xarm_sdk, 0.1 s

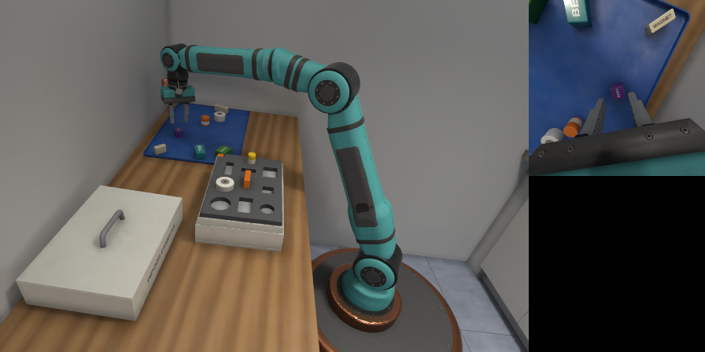R 872 -183 895, 0 0 -100, 73 69 0, 40. Base. Camera 322 850 1442, 16 -82 -55, -96 -26 12
arm.set_servo_cartesian([872.3, -183.2, 895.3, -179.8, -0.2, 133.4])
arm.set_gripper_position(313)
base.move(0.0, 0.0, 0.0)

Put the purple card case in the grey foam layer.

arm.set_servo_cartesian([872.6, -181.8, 889.8, -179.8, -0.2, 133.4])
